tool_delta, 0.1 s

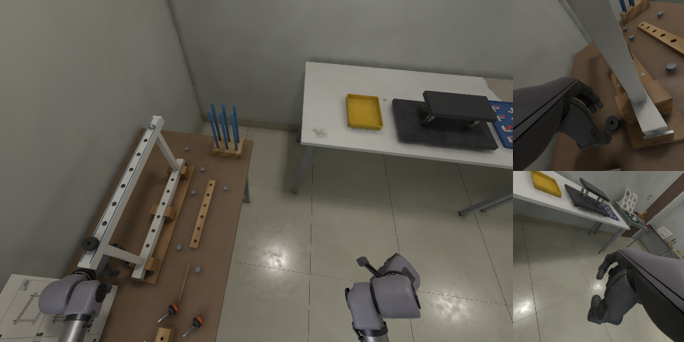R 366 718 77, 0 100 0, 86 0 52, 17, tips 15 24 109, 23 69 110, 5 44 74, -11 40 66, -27 37 60. L -484 848 119, 1 100 0, 10 0 -99, 44, tips 15 -17 124, 23 -77 126, 5 -76 125, -11 -40 66, -27 -38 59. Base. Head -6 60. Camera 923, 0 87 50, 100 0 0

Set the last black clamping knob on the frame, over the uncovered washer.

R500499500500500500501t500500500i500499500m500500500r500500500l500500500 L503493509500500499501t500500500i500500500r500500499l500500500 B500500500
